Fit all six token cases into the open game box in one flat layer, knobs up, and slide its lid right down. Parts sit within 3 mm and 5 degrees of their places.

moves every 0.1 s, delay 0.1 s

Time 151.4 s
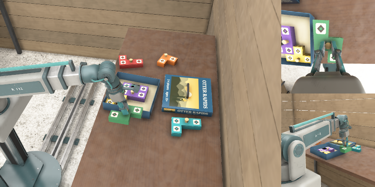C545 R484739459530595496488500401018e443688458

R505502567500503500500
R505504561
R505507553501502500500
R503509537
R502510523501501499500
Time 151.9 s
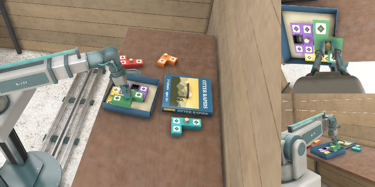C545 R486741485529595494484499401018e445689481

R500507511
hold
hold
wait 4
R500503500500501501500
R500506500
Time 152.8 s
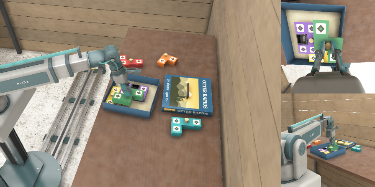C545 R486743489530595495483500401018e445691486

R500512500
R500516500
R500519500
R500520500
R500520500
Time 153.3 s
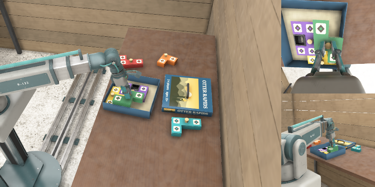C545 R486749489529596495483500402018e445697486

R500520500
R500518500
R500515500
R500511500
R499507500
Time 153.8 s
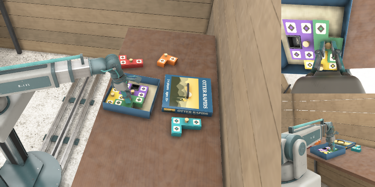C545 R486756489529596495483500402018e445702486

R499504500
hold
hold
hold
R500500500500500500510
R500500500500500500505
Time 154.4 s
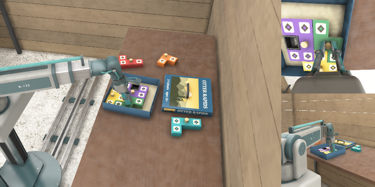C545 R486758489529595495483500402018e445704486

hold
hold
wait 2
R500494500
R500486500
R501476500
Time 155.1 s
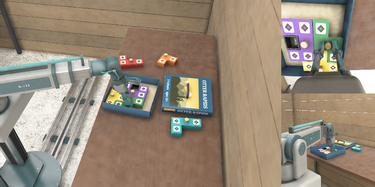C545 R486757489529595495483500402023e445702486

R504469498
R518469492500499499500
R533472484500498499513
R548482477
R556490473499498499500
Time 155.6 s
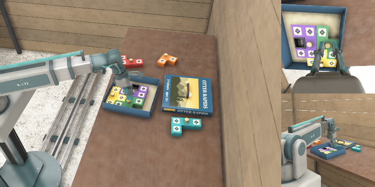C545 R490746487530595495484500401023e449694484

R559496471499497498500
R560499471
R559500471500497498500
R559500472500498498500
R559500471500498498500
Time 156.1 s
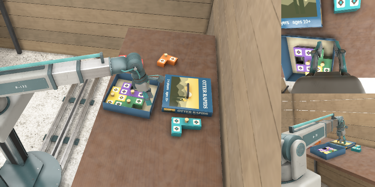C545 R517744475532595496488500401036e477692474

R560500471499498497500
R560502472499497497500
R558505473
R552508476500498498500
R544511480500498499500
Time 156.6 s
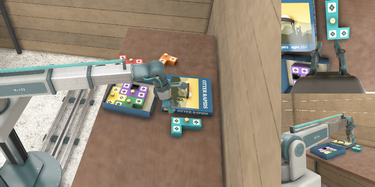C545 R540744465535594497491500400036e495693466

R531512486
R520511492500499499500
R509508497
R503504499
hold
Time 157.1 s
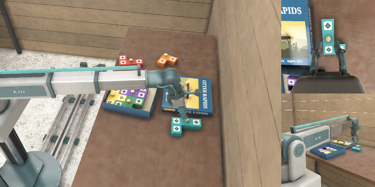C545 R553749460536593497493500400036e508697461

R500500500
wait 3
R503506500
R505513499
R509522499
R510525499
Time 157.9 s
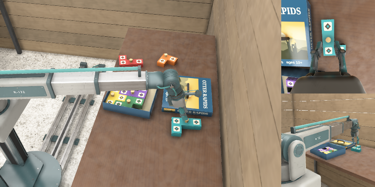C545 R554751460536593497493500400036e508698461

R509522499
R506515499
hold
R501503500
hold
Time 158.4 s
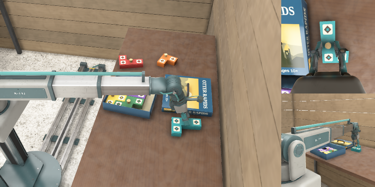C545 R557759459536593497493500400036e512705460

R500500500500500500463
hold
hold
hold
hold
hold
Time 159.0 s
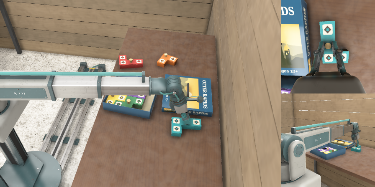C545 R557759459536593497493500400019e512705460

hold
hold
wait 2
R500493500
R499485501
R495469505500501500500
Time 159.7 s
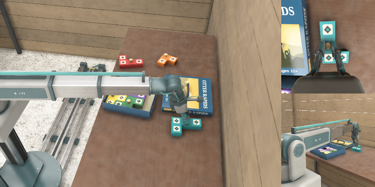C545 R557757459536593497493500400018e512704460

R490458511500502500500
R479455522500503500500
R469460533500503500500
R460472543500503500500
R456482547500503500500
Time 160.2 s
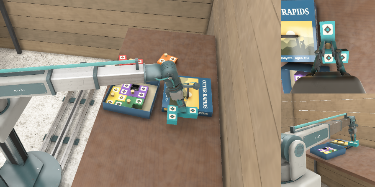C545 R548741469536593496489500401018e502690469

R455491549500503500500
R454496549500503500500
R454499550500503500500
R453500551500503500500
R453500551500503500500
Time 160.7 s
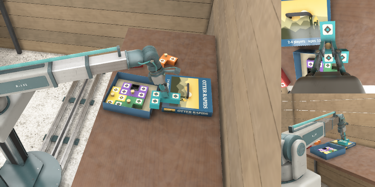C545 R530739487536593494485500401018e487688484

R453500550500503501500
R453500550500503501500
R454500550500503501500
R453500550500503500500
R454500550501503500500
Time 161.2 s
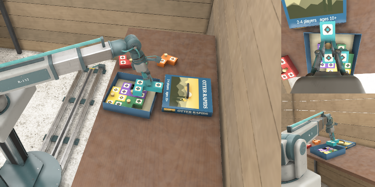C545 R508739510535593492480499402018e464689506

R453501550501503500500
R454502549501503500500
R458504545
R464507539500502500500
R475509528
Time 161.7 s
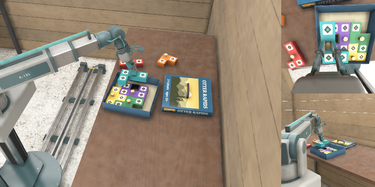C545 R491740527536593491476500403018e450689519

R484510517500501501500
R492507508
R497504503
hold
hold
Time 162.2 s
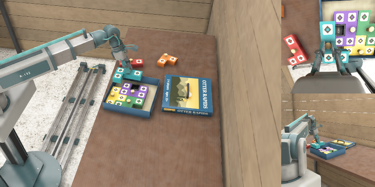C545 R485743533535593491475500403018e444692525

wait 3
R500502499500501500500
R500506499
R500511499
R500516499
R500519499
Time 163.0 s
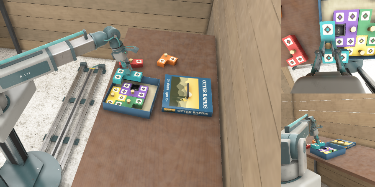C545 R485746533535593491474500403018e444695525

R500520500
R500521500
R500520500
R500518500
R500516500
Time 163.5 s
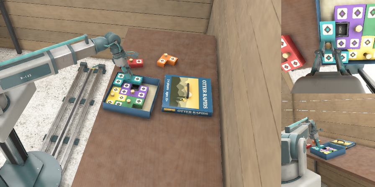C545 R485755533535593491475500403018e444702525

R500511500
R500507500
R500504500
hold
hold
R500501500500500500510
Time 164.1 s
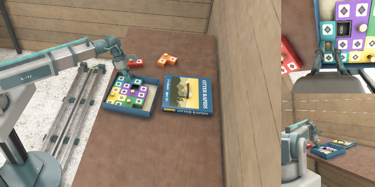C545 R485758533535593491475500403018e444705525

R500501500500500500505
hold
hold
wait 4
R500492500
R500484500
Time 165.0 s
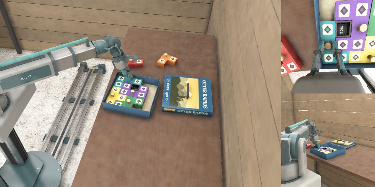C545 R485758533535593491475500403023e444705525

R501472501500499500500
R504467504500496500500
R518468516500486500500
R533476530500476500513
R548485543500468500500
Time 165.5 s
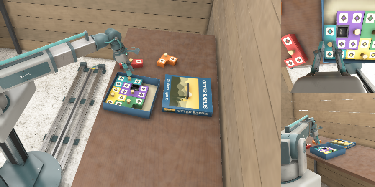C545 R488747535536593494483500401023e445696526

R554492549500464499500
R556496550500462499500
R556498551500462499500
R557500551501462499500
R557500551501462499500
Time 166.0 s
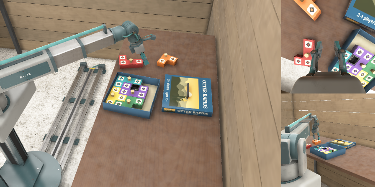C545 R510744556534593512534500406036e466693536

R556502550501462499500
R555504549501463499500
R549508546501465499500
R542511540501470499500
R529512530501477499500
